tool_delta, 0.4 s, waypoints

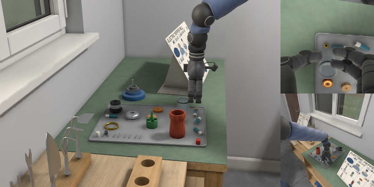R 207 593 1387, -2 100 -1, -14 -1 -99, 19, tips 0 -22 158, 15 20 160, -15 19 156. Base. Camera 647, -1 37 93, 100 3 0

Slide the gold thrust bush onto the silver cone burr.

R504497537501502489505t500499500i500500500m500508511 B500500500
